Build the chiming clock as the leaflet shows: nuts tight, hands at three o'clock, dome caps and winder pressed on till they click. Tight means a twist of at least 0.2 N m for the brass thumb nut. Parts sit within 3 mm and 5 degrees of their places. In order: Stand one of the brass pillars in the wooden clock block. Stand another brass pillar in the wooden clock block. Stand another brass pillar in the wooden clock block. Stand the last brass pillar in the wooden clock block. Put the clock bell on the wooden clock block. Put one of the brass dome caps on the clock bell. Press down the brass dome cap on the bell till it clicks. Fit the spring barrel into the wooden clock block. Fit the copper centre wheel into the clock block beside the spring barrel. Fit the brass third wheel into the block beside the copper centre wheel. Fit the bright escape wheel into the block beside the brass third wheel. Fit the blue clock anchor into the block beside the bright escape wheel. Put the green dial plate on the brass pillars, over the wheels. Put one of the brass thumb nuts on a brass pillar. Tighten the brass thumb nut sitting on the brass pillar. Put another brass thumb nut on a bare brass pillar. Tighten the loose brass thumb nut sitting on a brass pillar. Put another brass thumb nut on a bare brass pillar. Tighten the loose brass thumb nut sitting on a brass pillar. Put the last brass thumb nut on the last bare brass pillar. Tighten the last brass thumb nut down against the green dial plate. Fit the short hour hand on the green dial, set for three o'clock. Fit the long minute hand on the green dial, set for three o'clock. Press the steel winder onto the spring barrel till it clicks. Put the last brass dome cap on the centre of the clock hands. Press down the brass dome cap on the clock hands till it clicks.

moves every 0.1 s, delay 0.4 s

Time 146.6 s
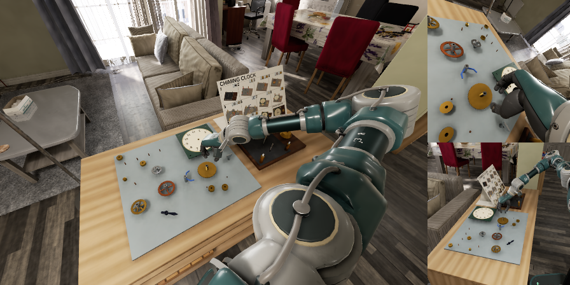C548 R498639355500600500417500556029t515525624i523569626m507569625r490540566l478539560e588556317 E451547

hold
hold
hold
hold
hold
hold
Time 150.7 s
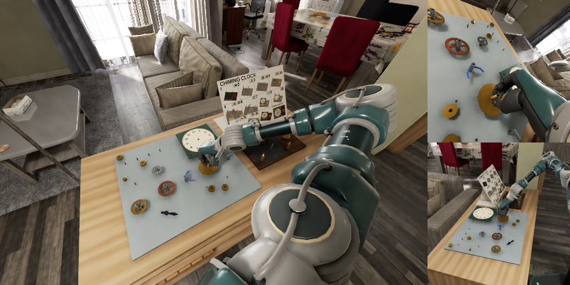C548 R496646353500600500416500554004t515537624i524556626m506555625r490541559l479541554e585557320 E451547

R546480514500518500500e518491468
R548490514500519500500e513496472
R549497515500520500500e512498474
R550500515500520499500
R549499516500520499500
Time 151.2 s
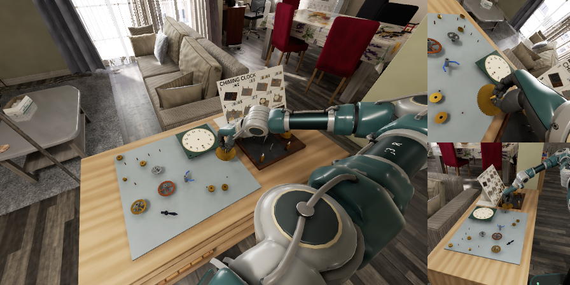C548 R516628359500600500434500576003t515537624i524556626m506555625r490542557l478542552e598551302 E451547

R550501515500520499500
R549502515500520500500e505501487
R549503515500519500500e504502490
R546504514501519499500e503504493
R542507512501517499500e500504499
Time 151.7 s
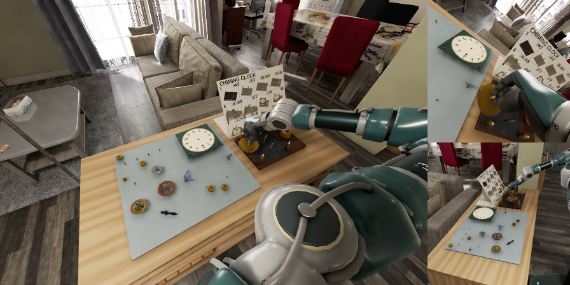C548 R541626367500600500464500593003t515537625i524556626m506555625r490542557l478542552e604549289 E451547

R528512508500512499500e500506502
R514516505500506499500
R503512502
hold
hold
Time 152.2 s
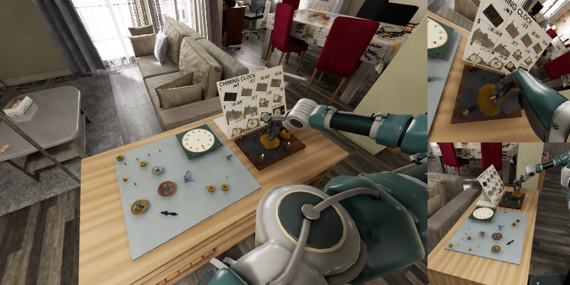C548 R565629375499600500497500600003t515537625i524556626m506555625r490542557l478542552e606550284 E451547

hold
hold
hold
hold
hold
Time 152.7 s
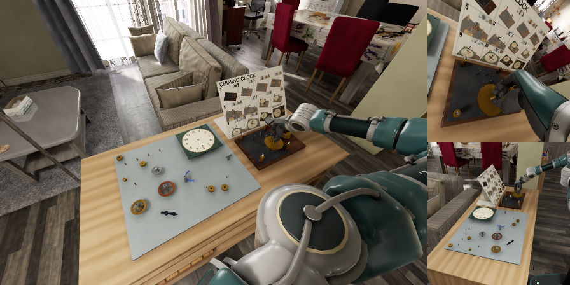C548 R569634376500600500502500600003t515537625i524556626m506555625r490542557l478542552e606552285 E451547

hold
R498499500
hold
hold
hold
R499499499501500502500
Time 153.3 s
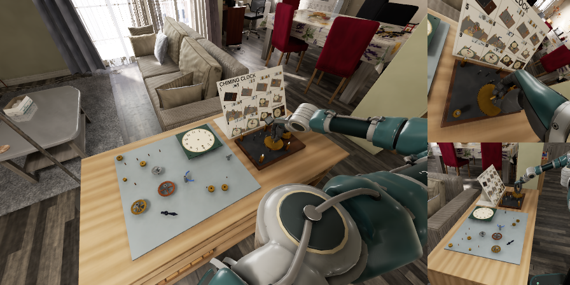C548 R569634376500600500502500600003t515537625i524556626m506555625r490542557l478542552e606552285 E451547

R499499500502500504500
hold
hold
R499502499
R499504499
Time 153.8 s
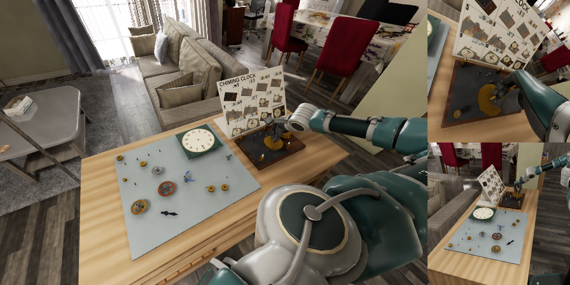C548 R569634376499600500502500600003t515537625i524556626m506555625r490542557l478542552e606552285 E451547

R499504499
R500503499500500500500
hold
hold
hold
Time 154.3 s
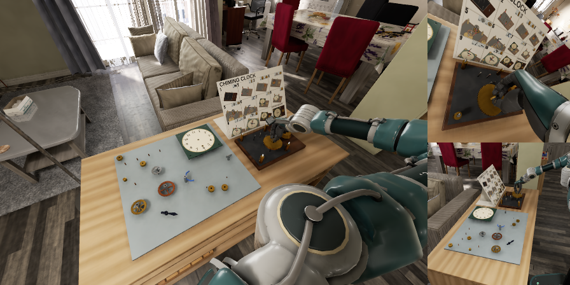C548 R569634377497600502502498600003t515537625i524556625m506555625r490542557l478542552e606552284 E451547

hold
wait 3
R499498498
R499495498
R499495499
R499496499
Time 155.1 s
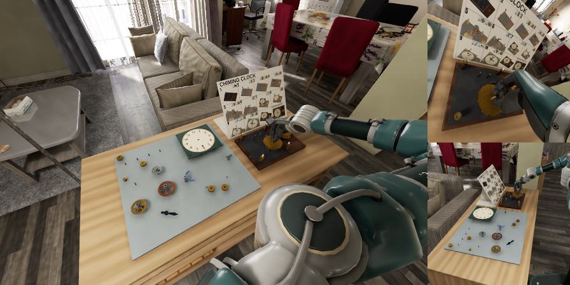C548 R569634377496600502502498600003t515537625i524556625m506555625r490542557l478542552e606553285 E451547

Ri499497499r499501499l500500499
hold
hold
hold
hold
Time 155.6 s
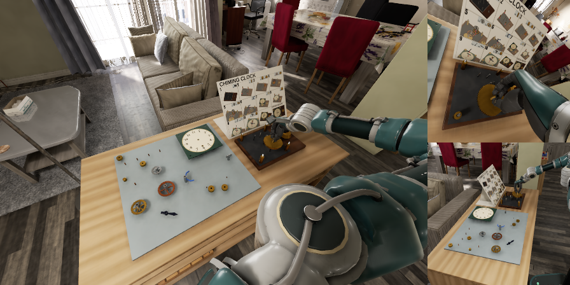C548 R569633377496600502502498600003t515537625i524556625m506555625r490542557l478542552e606552284 E451547

R499500499501500500500
R499501498502500499500
R499503498502500499500
R499505499
R499504500
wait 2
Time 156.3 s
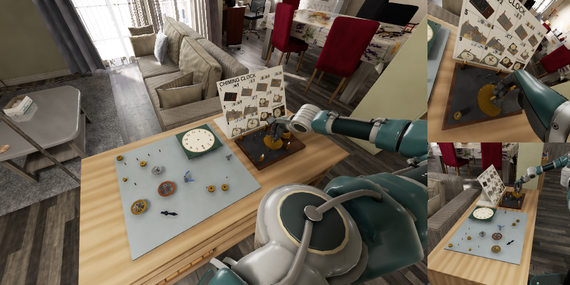C548 R569633376497600503502497600003t515537625i524556626m506555625r489543556l478542551e606552283 E451547

hold
R499508499
R499517499
R499522499
R499521499
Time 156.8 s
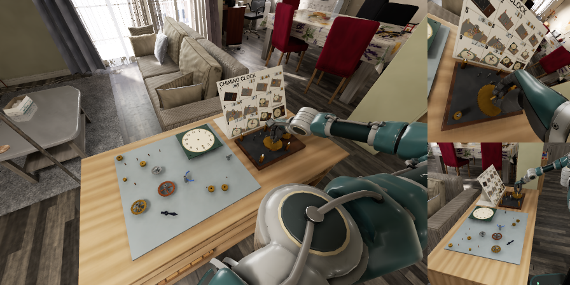C548 R569635376497600504502496600003t515537625i524556626m506555625r489543556l478542551e606553284 E451547

R499520499
R499518499
R499511500e499509503
hold
hold
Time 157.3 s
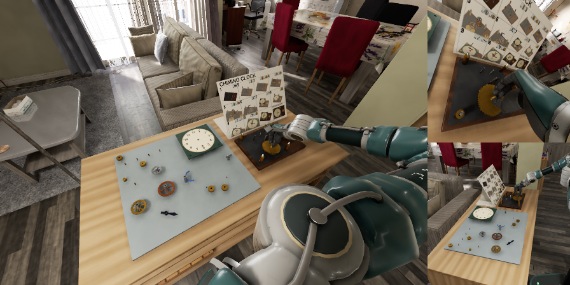C548 R569643376497600504502496600003t515537625i524556626m506555625r489543556l478542551e606556286 E451547

R499499499
Rt500507498i500497500m500497499
Rt500502500i500499500m500499500
Rt500499500i500501500m500501500
Rt500499500
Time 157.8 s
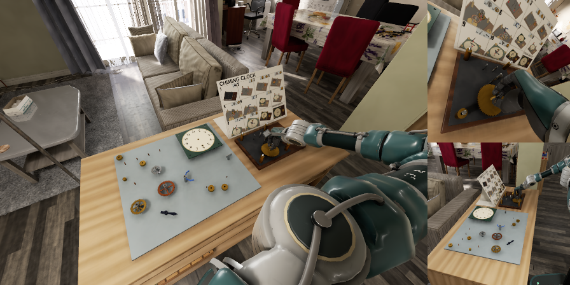C548 R569647376497600504502496600003t515537625i524556626m506555625r489543556l478542551e605559287 E451547

Rt500498499i500502499m500502499
Rt500498500i500503500m500503500
Rt500495500i500506500m500506500r500499501l500499501
Rt500494500i500506500m500508500r500498504l500500503
Rm500506500l501498505
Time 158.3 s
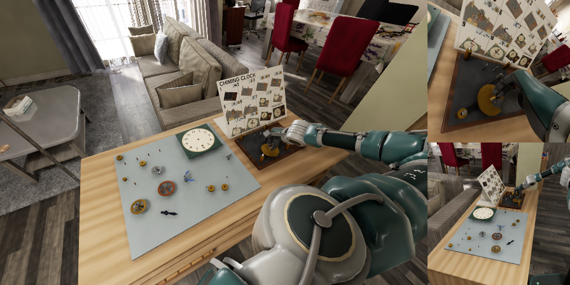C548 R569647376497600504502496600006t515535625i524557626m506556625r489543556l478542551e605559287 E451547

Rr501498504l501499503
Rr500499505l501498503
Rl501499503
Rr500501503
Rr500500502l500500502
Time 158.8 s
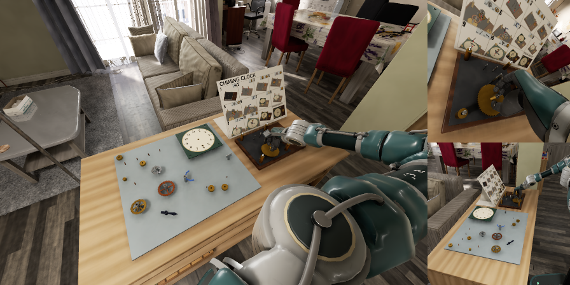C548 R569647376497600504502496600021t515529625i524564625m507565625r490541560l478540555e605559287 E451547

hold
Rr500500501
hold
R499498499
R499487499
R497476498t500498500i499503500m500502500
R488471495500496500500t500496500i499505500m500504500
R476473490500491500500
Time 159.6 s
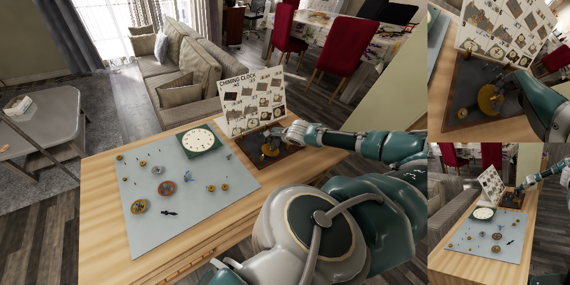C548 R569647376497600504502496600021t515528625i524565625m507565625r490540566l478539559e605559287 E451547

R461479485500487499500i500502500
R451484480500484499500
R446488478500481499500e497497508
R446491478500480499500e497499510
R445495478500480500500
